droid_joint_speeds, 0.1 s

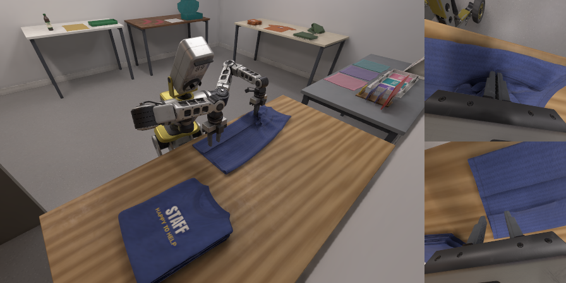R joints 124 11 -94 106 -57 84 -98, 305 26 902, 0 0 -100, -17 99 0, 40. L joints 74 141 -66 136 109 -90 8, 129 451 833, 0 -1 -100, -18 98 -1, 3. Torso joints 212. Base. Camera 925 -372 1540, -64 40 -65, 51 86 2

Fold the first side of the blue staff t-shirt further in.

[0.00, 0.00, 0.00, 0.00, 0.00, 0.00, 0.00, 0.63, -0.03, 0.00, 0.21, -0.06, 0.15, -0.13, -0.01, 0.99, 0.000, 0.000, 0.000, 0.00]
